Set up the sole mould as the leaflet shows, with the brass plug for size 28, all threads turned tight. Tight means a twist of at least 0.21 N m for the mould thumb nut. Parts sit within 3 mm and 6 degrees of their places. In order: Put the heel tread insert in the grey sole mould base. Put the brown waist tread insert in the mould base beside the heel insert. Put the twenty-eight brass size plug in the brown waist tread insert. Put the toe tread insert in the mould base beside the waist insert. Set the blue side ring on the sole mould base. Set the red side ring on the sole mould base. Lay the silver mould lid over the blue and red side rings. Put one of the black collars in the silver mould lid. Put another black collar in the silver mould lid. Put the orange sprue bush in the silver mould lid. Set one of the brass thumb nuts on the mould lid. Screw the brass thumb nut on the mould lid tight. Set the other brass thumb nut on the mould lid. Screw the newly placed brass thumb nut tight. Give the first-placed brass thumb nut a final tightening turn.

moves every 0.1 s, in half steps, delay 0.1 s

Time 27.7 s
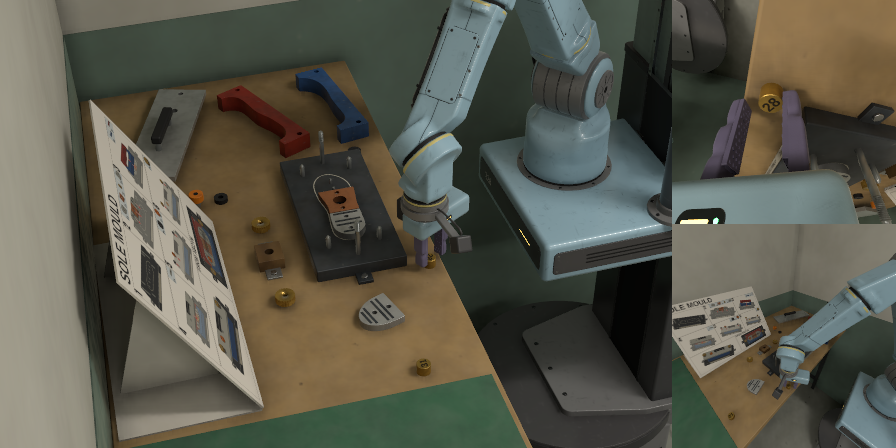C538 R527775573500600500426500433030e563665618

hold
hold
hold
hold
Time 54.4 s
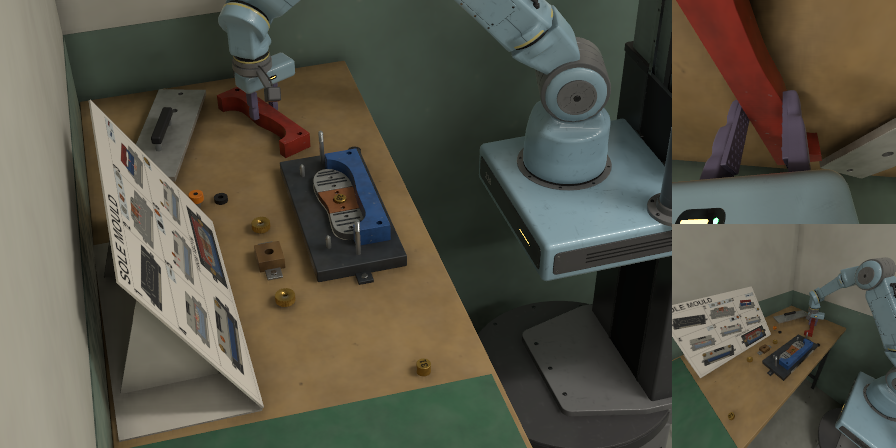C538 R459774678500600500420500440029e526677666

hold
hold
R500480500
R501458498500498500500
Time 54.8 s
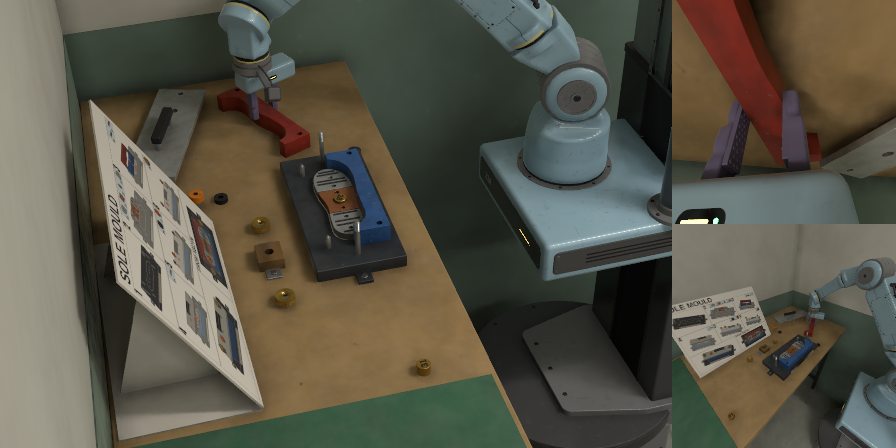C538 R459774678500600500420500440029e526677666

R506428487499488502500
R511410474500474500500
R522404450500448500500
R530416427500424500500
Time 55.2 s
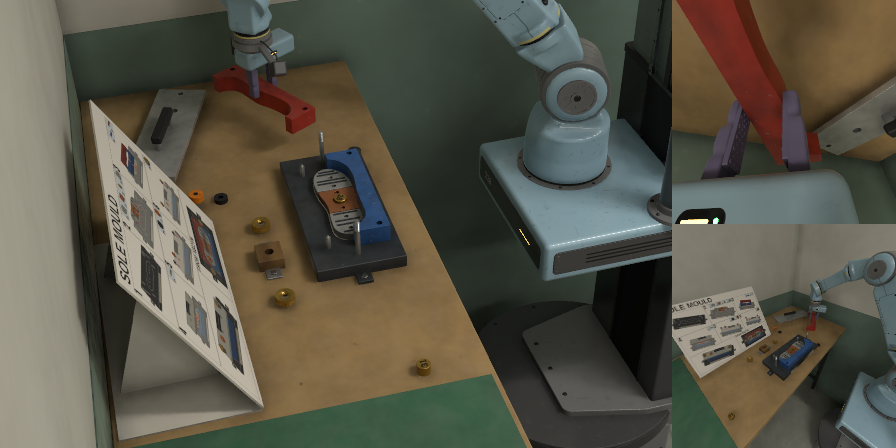C538 R461758674500600500430500429029e533671665

R536438412502412501500
R537458408502408501500
R537474406501406498500e531480492
R537484408501406498500e522486494
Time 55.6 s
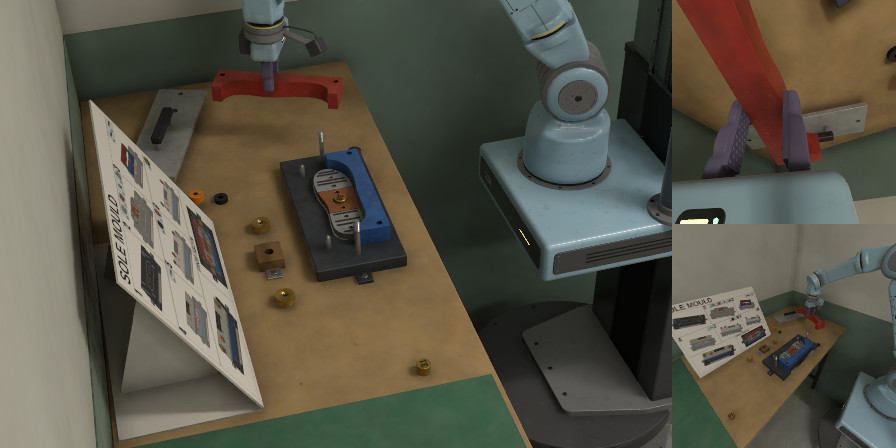C538 R469746655499600500491500400029e544663662

R537490408502406501500
R539494407502406501500
R537496408500408500500
R536498410501408498500
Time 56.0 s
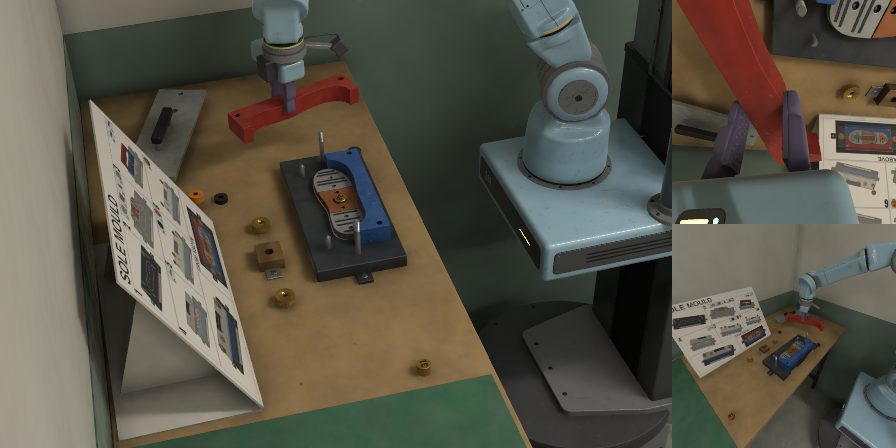C538 R477745634500600500559500419029e548661659

R537500406502406501500
R537506408502406501500
R535516414500412500500
R531526423500420500500
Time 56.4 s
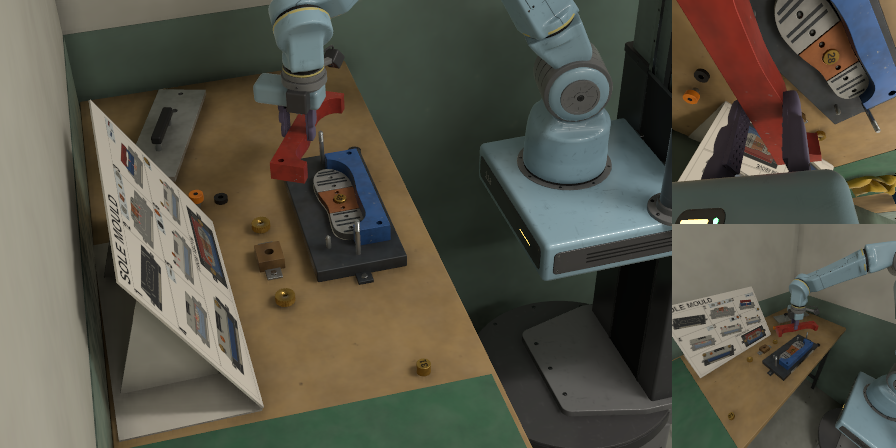C538 R485746615500600500598500478029e548661655

R524540442500440500500
R517548459500460500500
R510544480500478500500
R504530493
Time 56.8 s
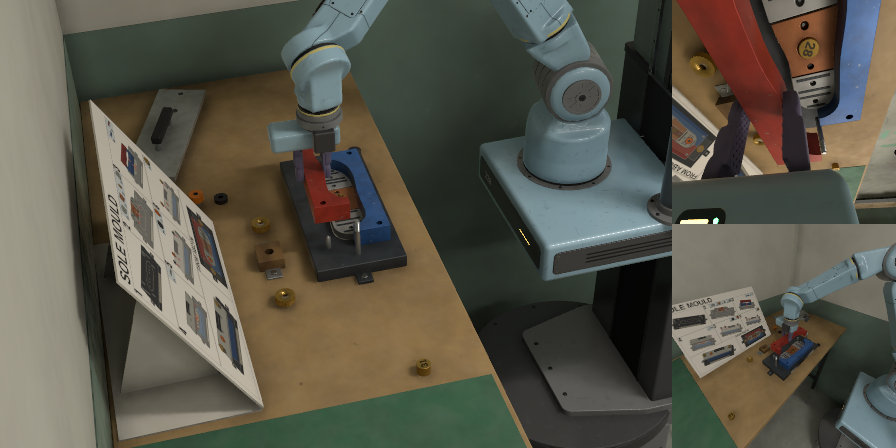C538 R490756603500600500598500520029e543664652

R500516500
R500502500
hold
hold
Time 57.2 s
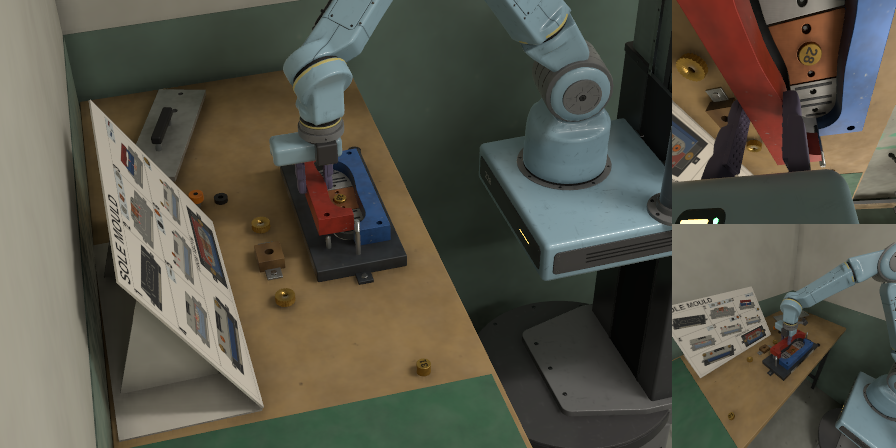C538 R490759602500600500598500521029e541666651

hold
R498498501501498502500
R498502501
R500506500
R500508500500500500500
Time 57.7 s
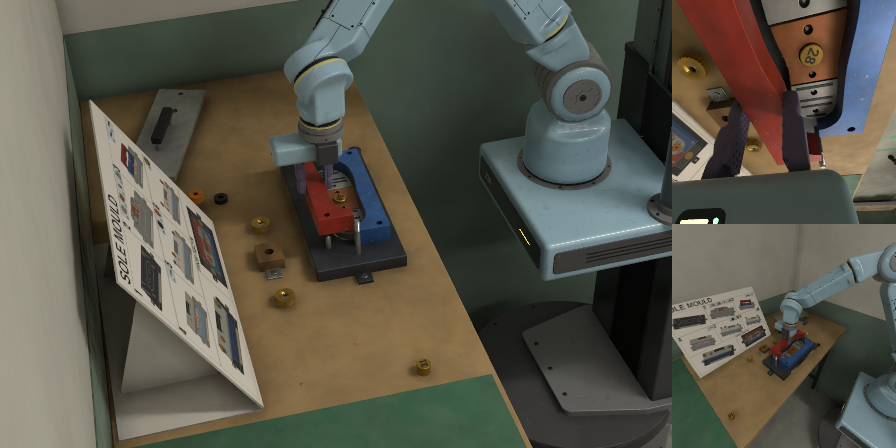C538 R490760603500600500598500522029e541666651

R500508500
R499508502
R499508502
R500508500
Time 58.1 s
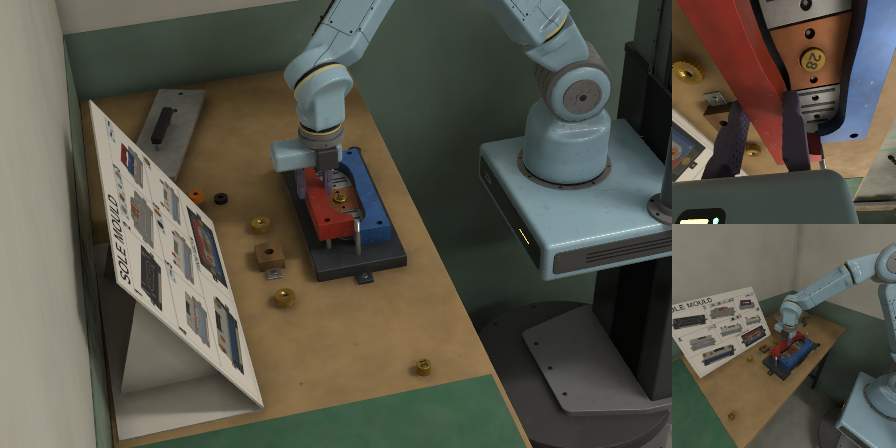C538 R490762603500600500598500522029e540666650

R500508500
R500508500
R500508500
R500506500
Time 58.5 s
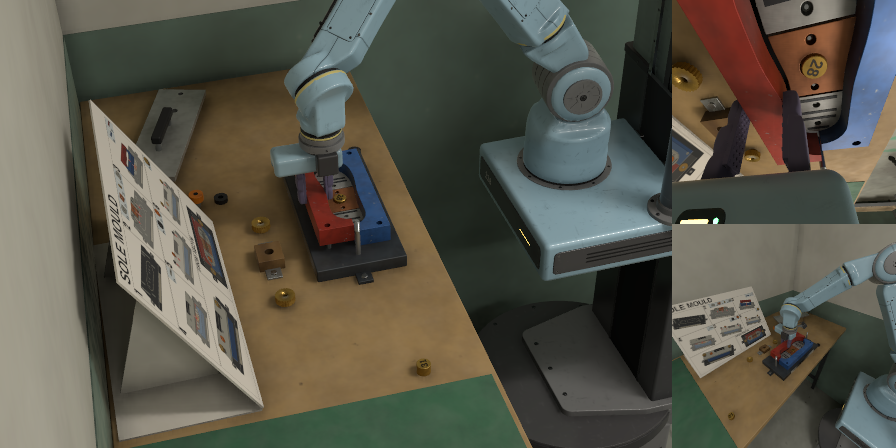C538 R490765603500600500598500522029e539667650

R500506500
R500508500
R500508500
R500508500
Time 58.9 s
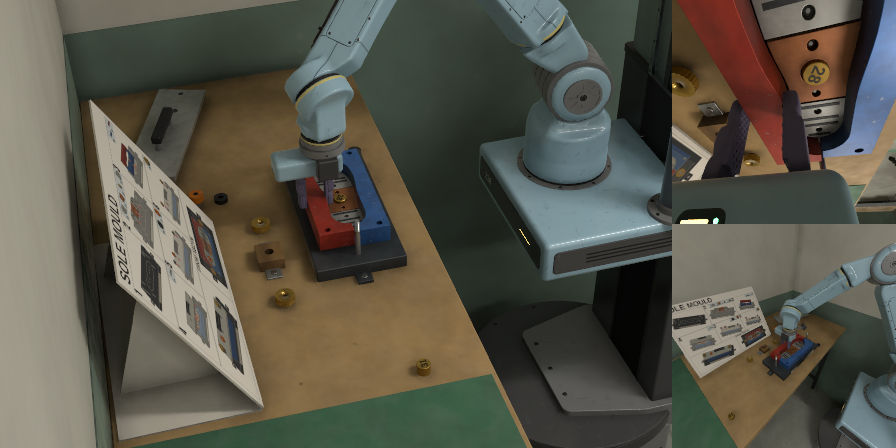C538 R490767603500600500598500522029e537668649

hold
hold
R500496500
hold
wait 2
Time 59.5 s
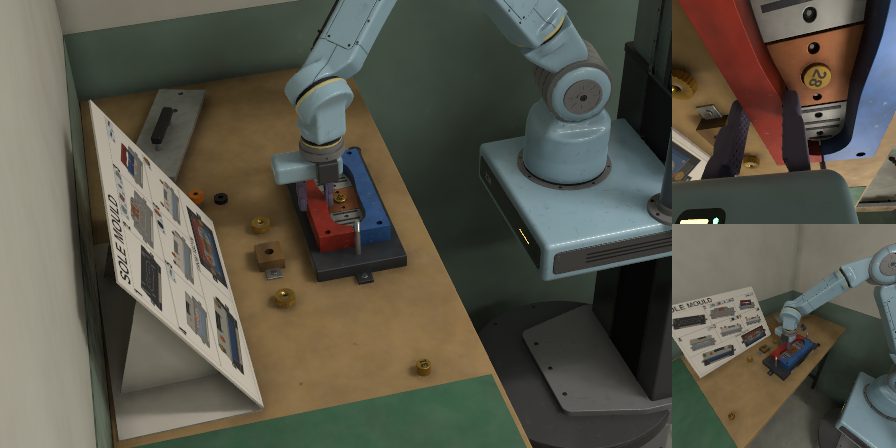C538 R490768603500600500598500522029e537669649

R500500500500500500511
R500502500
hold
hold
R500502500
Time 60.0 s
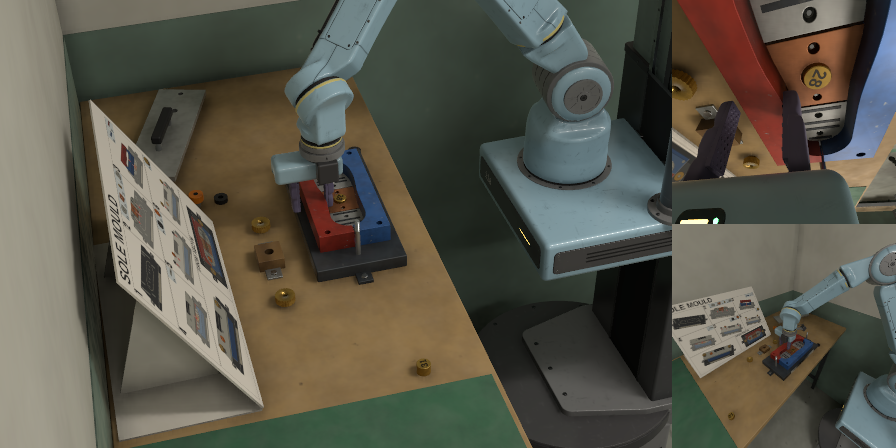C538 R490768603500600500598500522040e537669649

R502502501
R506500502
R506484502
R501468502
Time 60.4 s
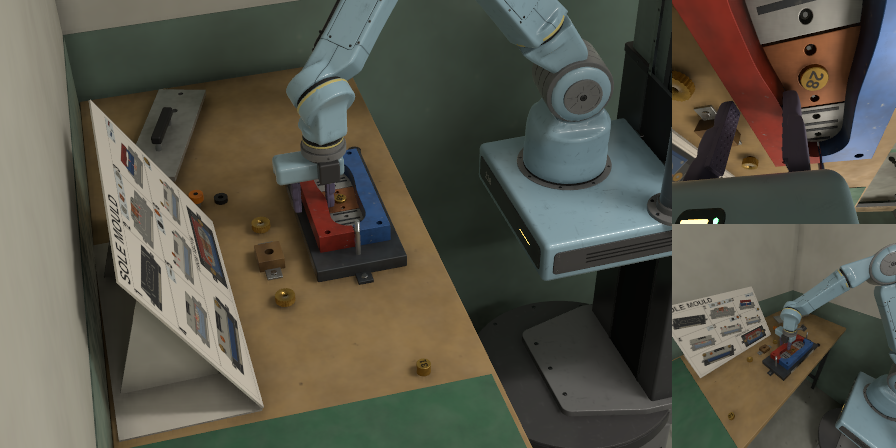C538 R491768603500600500598500522040e537668649

R485458517500502500500
R464456536500504500488
R440468556500508500500
R421486572500512500500
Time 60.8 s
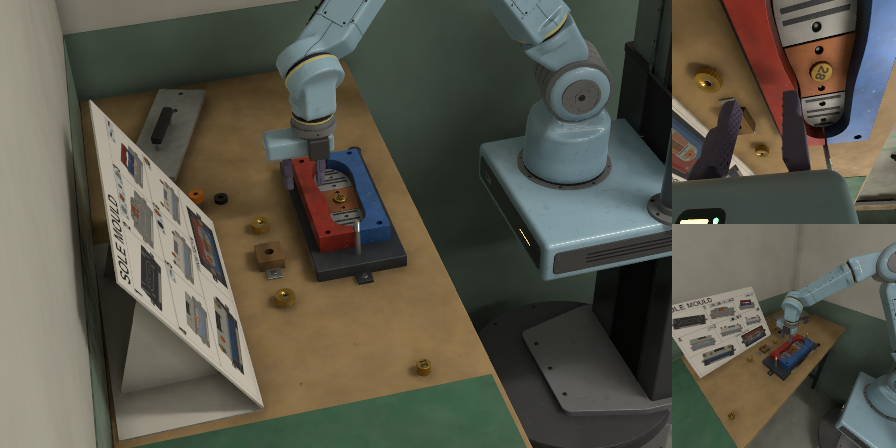C538 R485759608500600500598500519033e540666652

R412498582500512500500
R411500584500512500500
R414500583500512500500
R412500582500512500500
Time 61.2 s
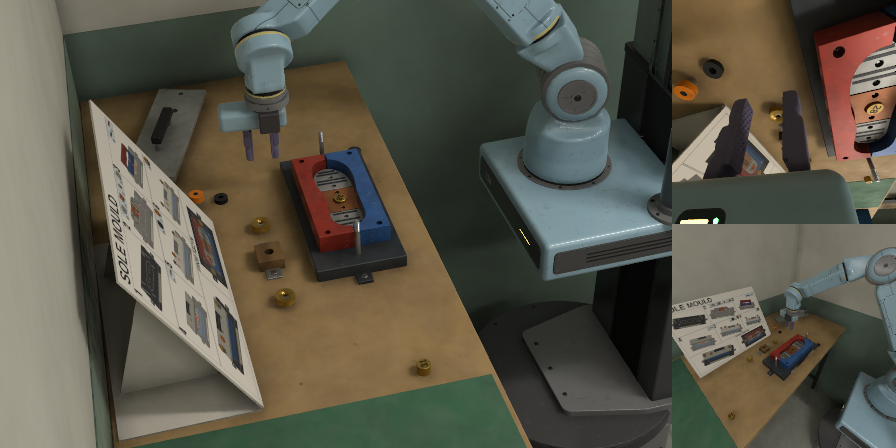C538 R466758626500600500599500510028e533671659

R414500583500512500500
R412500582502510501500
R412500582501510502500
R414500581499512502500
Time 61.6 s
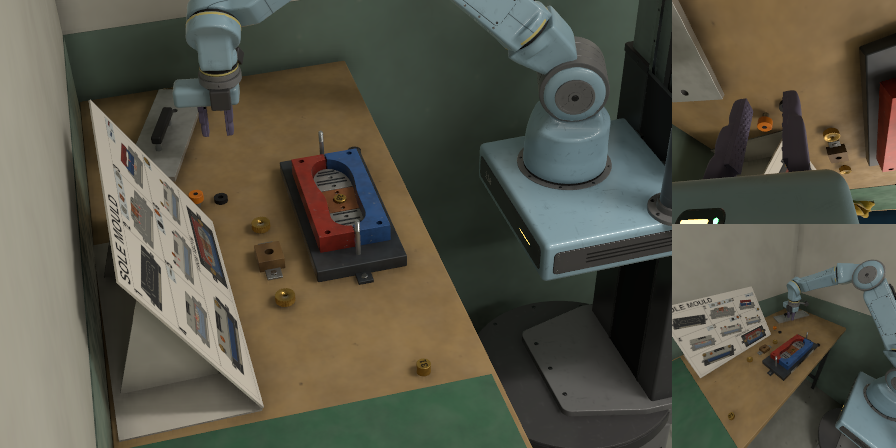C538 R447758644500600500600500502028e523680665

R419498578500512500500
R426500569500510500500
R437502560500508500500
R448504548500508500500
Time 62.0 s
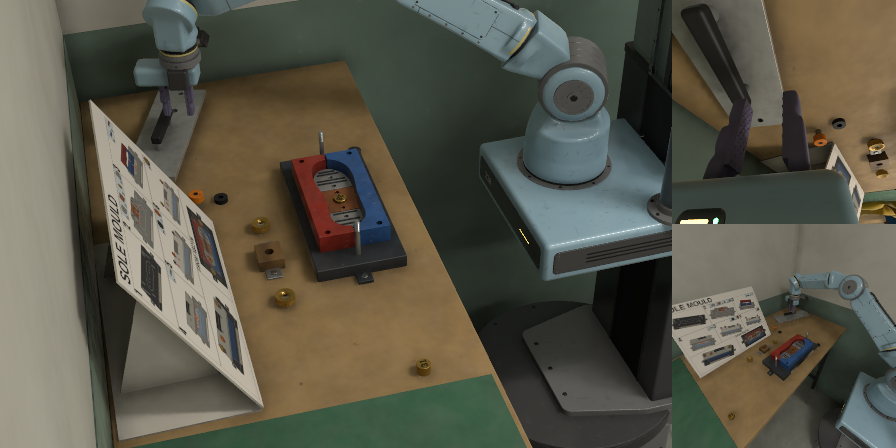C538 R430758660500600500600500493028e512694669

R462510533
R476514521501502502500
R489508510
R495504503
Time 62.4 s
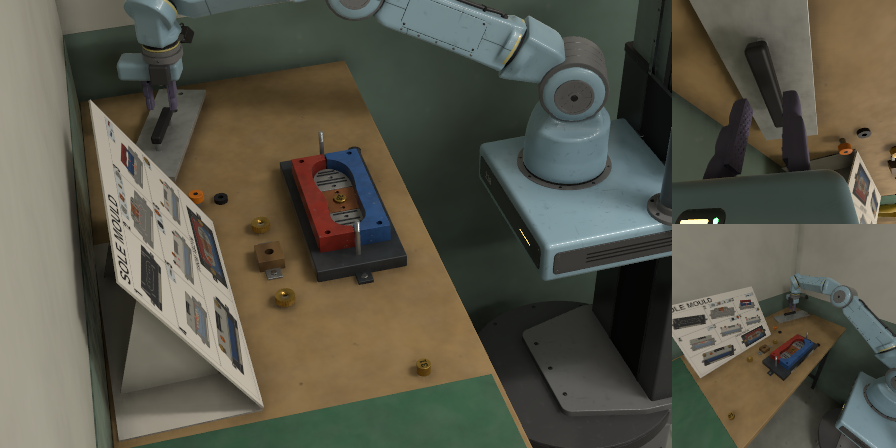C538 R423761667500600500599500490028e505707670

hold
hold
R500514500
R498528499500502500500
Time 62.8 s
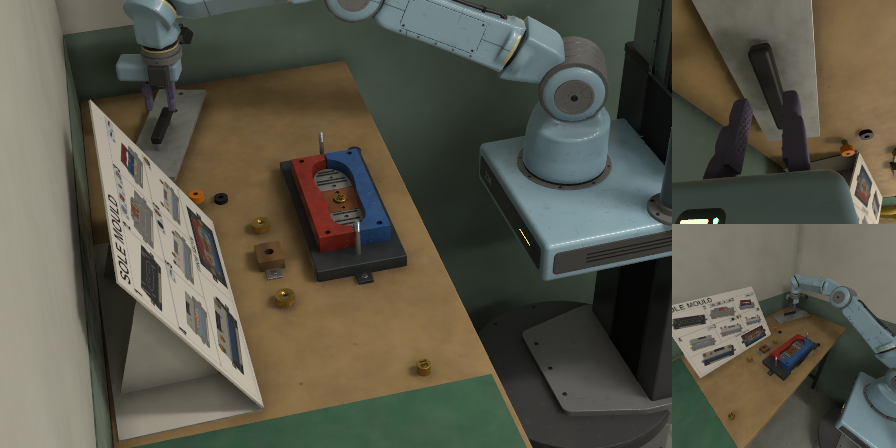C538 R422761667499600500599501490028e504708670

R498538501
R499536502
R498530501
R496520501
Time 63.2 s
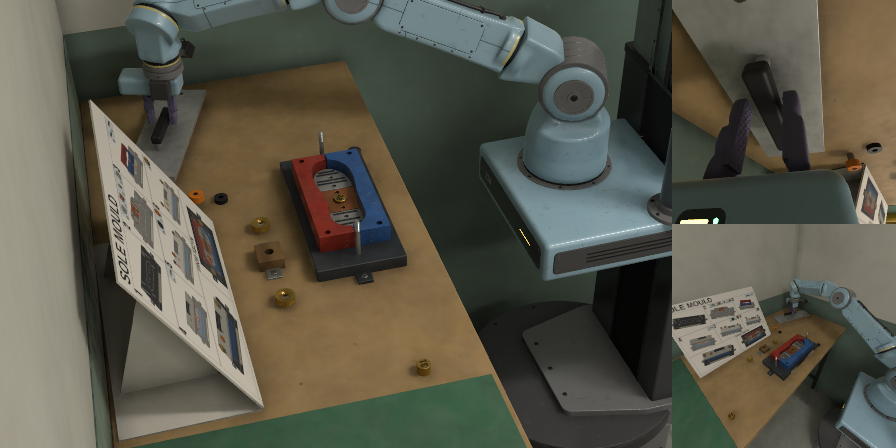C538 R422769667500600500599500489028e504709671

R496510501
R496502501
hold
hold
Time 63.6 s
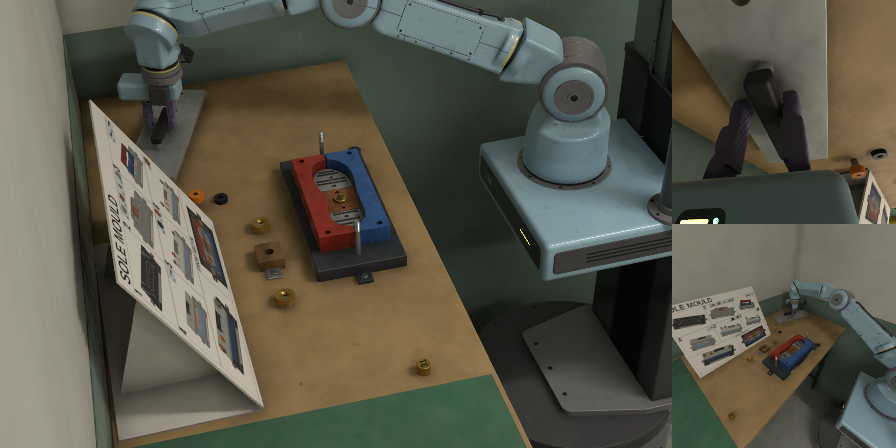C538 R421771667500600500599500489028e503711671

R500500500500500500472
hold
hold
hold
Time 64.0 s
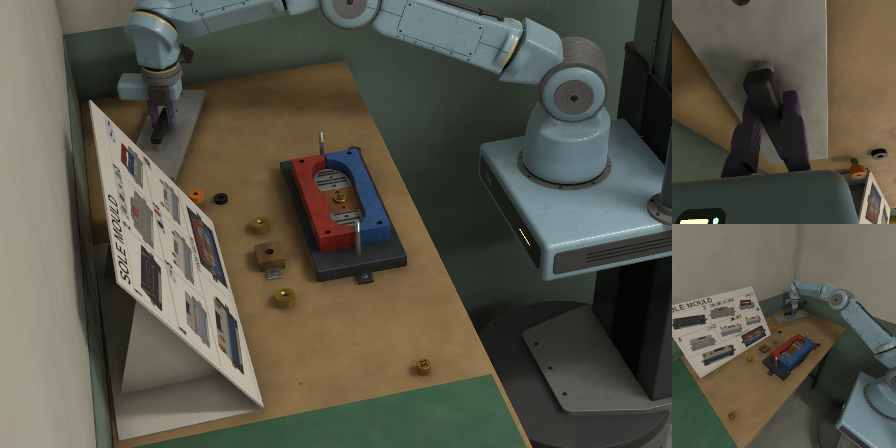C538 R421771667500600500599500489018e503711671

hold
hold
R500482500
R502460499500502500500
R511428490499512502500
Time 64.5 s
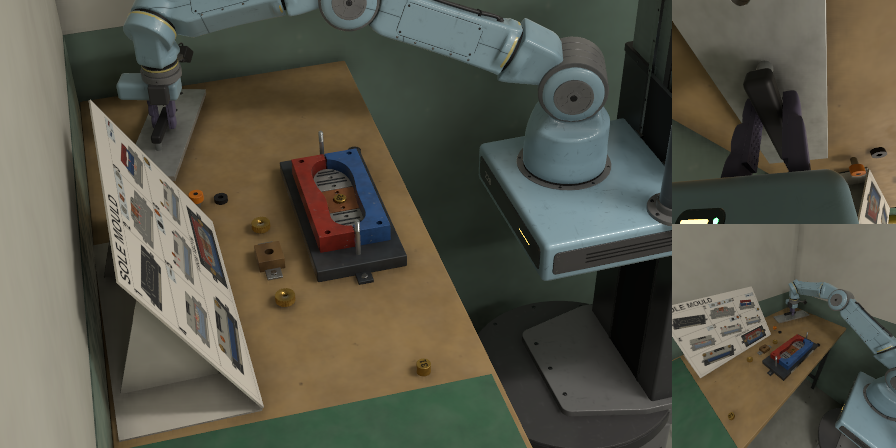C538 R421769667501600500599499489018e502712671

R525406478499526502500
R543410462499548502500
R561428450499566502500e558398470
R571450442500576500500e566400445
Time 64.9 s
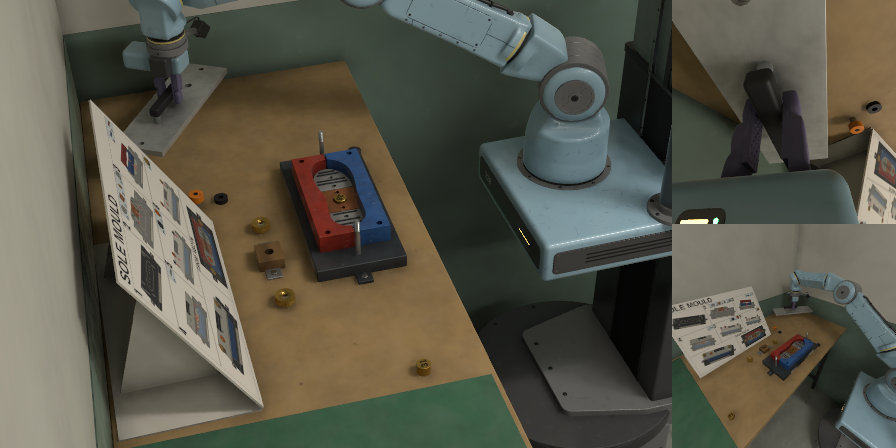C538 R428753661500600500592500462018e508700668

R574464439500580500500e567410433
R574478441502582501500e565426441
R573486443502582501500e563438450
R574490441500580500500e560448454
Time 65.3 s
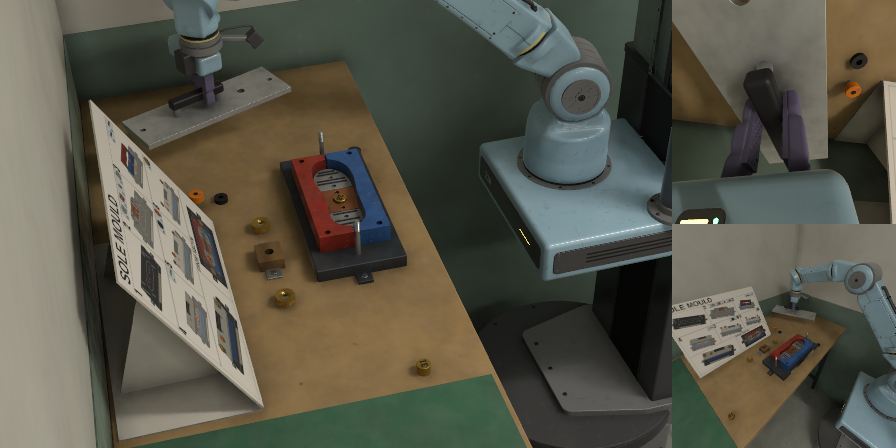C538 R444748648500600500552500415018e522680656

R574492439500580500500
R577492438500582500500
R577494436501584498500
R577494438499582498500
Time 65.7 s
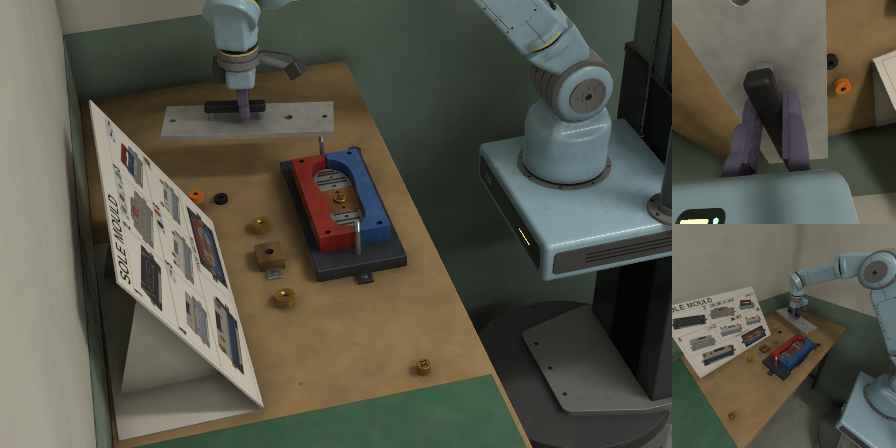C538 R461747635500600500491500400018e536670646

R575494437499582498500
R575494437501582498500
R572494438501582498500
R574494441499580498500
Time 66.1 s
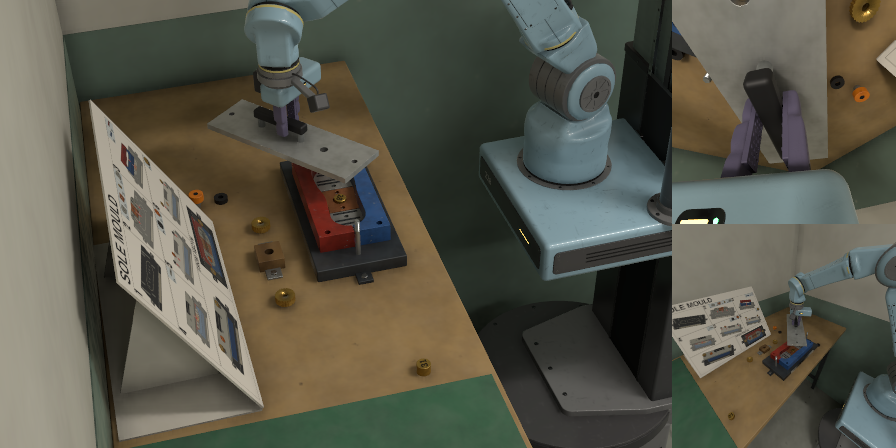C538 R477747621501600500433501426018e549664638

R566496447498572499500
R558498451498562499500
R543502464499546498500
R527508478501530498500
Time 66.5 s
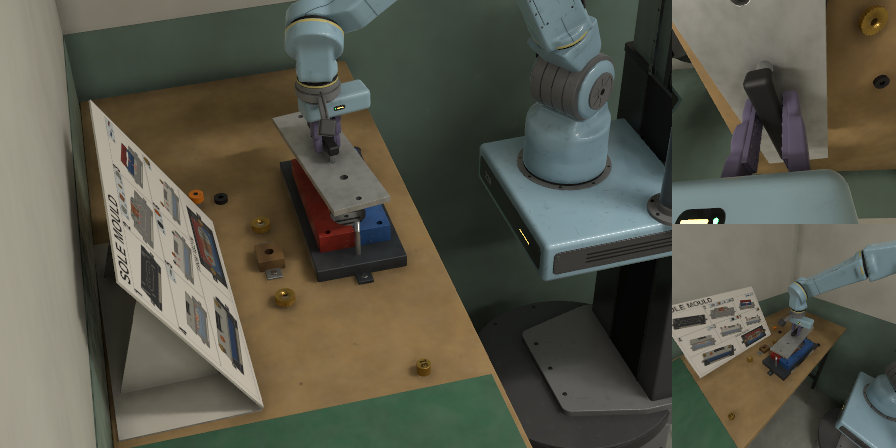C538 R491748610501600499405500469018e560660633

R513506491501514498500
R505500497
hold
R500494500500500500500
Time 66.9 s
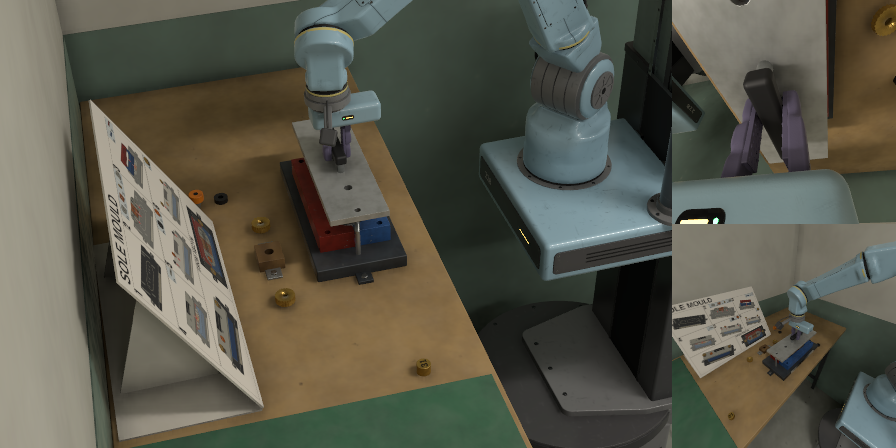C538 R493750608501600499402501478018e562660631

hold
hold
R500498500500500500500
R500502500501500502500
R502504501
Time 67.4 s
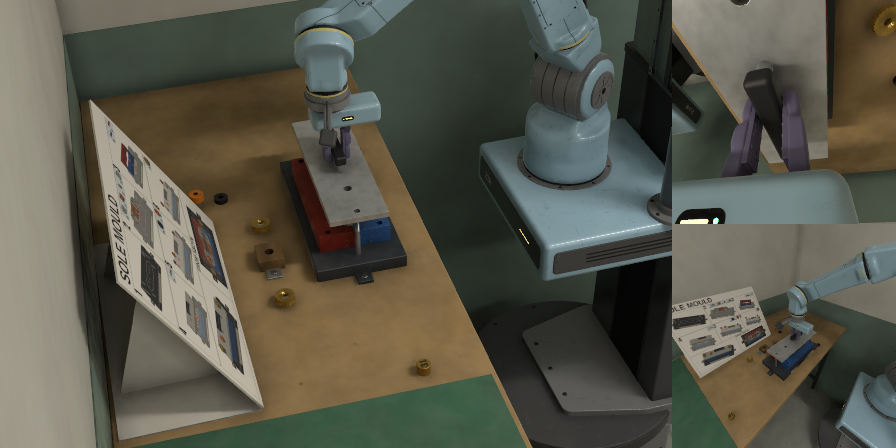C538 R493750608501600500402501478018e561660631

R502504501
R500504500
R502506501
R502506501
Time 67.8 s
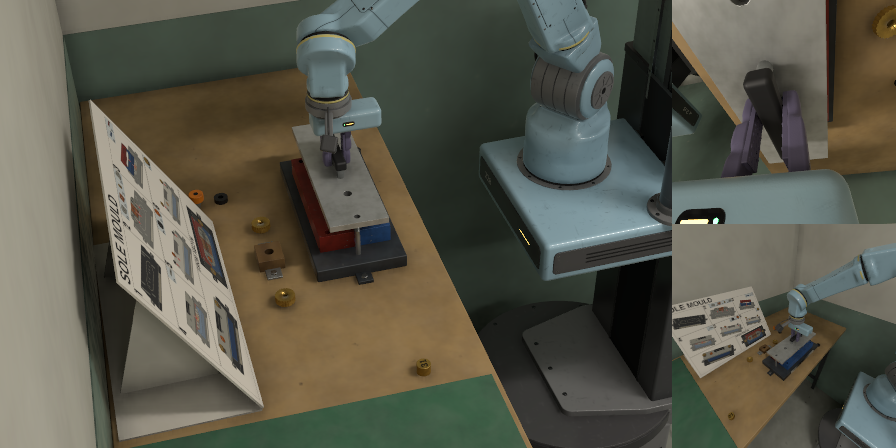C538 R493753608500600500402500478018e561660630

R502504501
R500504500
R502504501
R502506501
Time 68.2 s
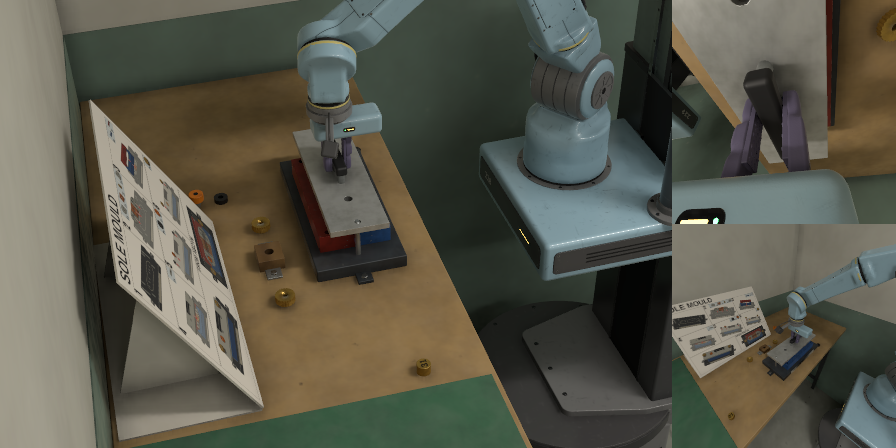C538 R493755608500600500402500478018e560661629

R500504500
R500504500
R499504502
R501506502
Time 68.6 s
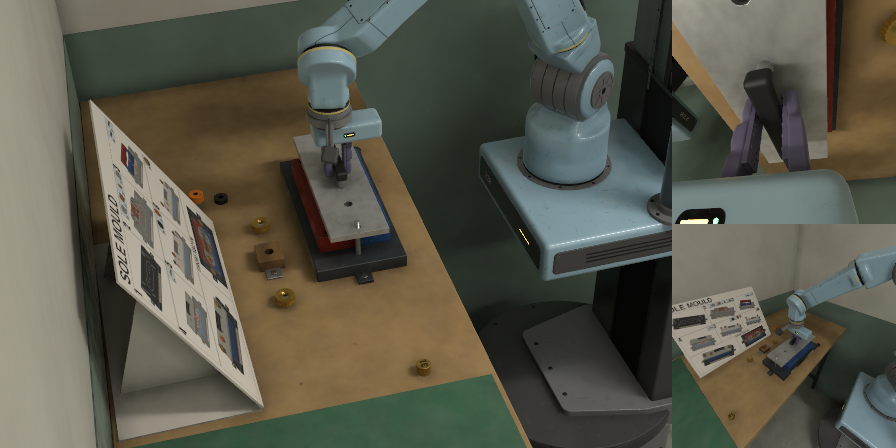C538 R493757608500600500402500478018e559661629

R502506501
R500506500
R500504500
R502500501
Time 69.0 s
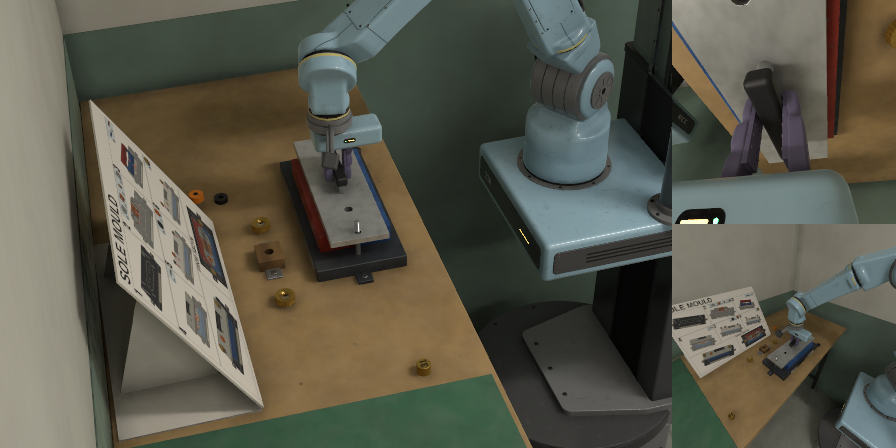C538 R493760608500600500402500478018e558662628

R502498501
hold
hold
R500494500500500500500
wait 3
R500500500500500500511
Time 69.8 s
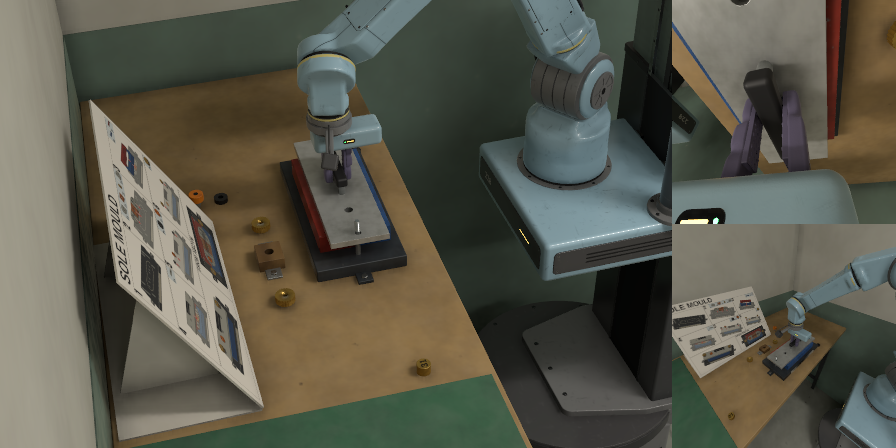C538 R493760608501600500402501478018e558662628

hold
R502502501499500502500
hold
hold
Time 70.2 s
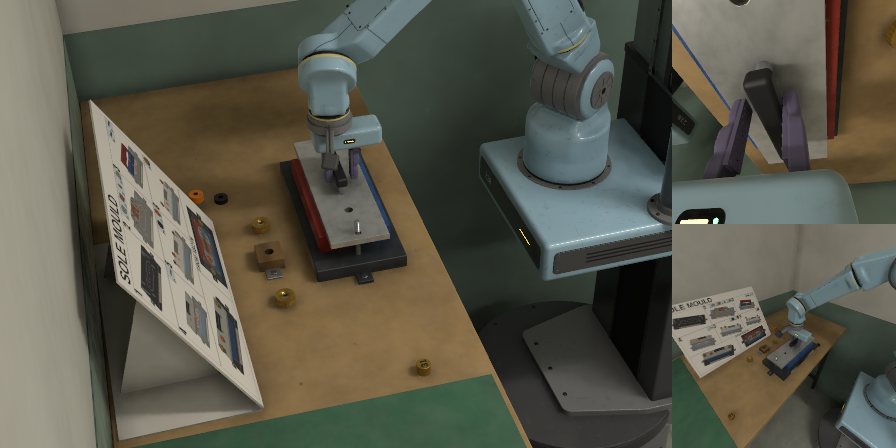C538 R493760608500600500402500478029e558662628

R498502499
R494498498
R496484499
R499466502
